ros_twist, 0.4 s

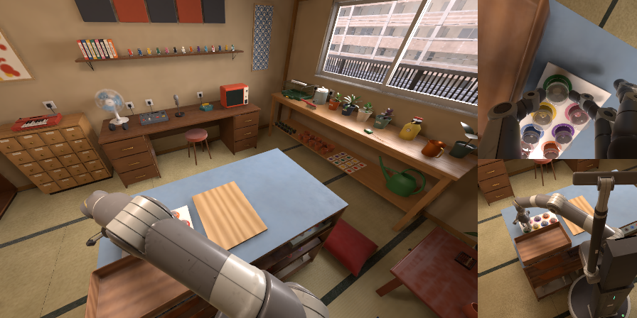R 533 530 67, 1 1 -100, 82 58 2, 41, tips 0 -33 176, 30 108 169, 0 31 178, -30 107 170. Base. Camera 24 135 854, 77 -20 -61, -25 -97 0

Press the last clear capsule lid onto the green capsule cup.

twist: {linear: {x: 0.000, y: 0.001, z: -0.009}, angular: {x: 0.00, y: 0.00, z: 0.00}}
gripper: {position: 0.044}
thumb: {thumb_x: 0.000, thumb_y: -0.019, thumb_z: 0.003}
index: {index_x: 0.000, index_y: 0.000, index_z: 0.000}
middle: {middle_x: 0.000, middle_y: 0.026, middle_z: 0.005}
ring: {ring_x: 0.000, ring_y: 0.000, ring_z: 0.000}
cmd_vel: {linear: {x: 0.000, y: 0.000}, angular: {z: 0.000}}
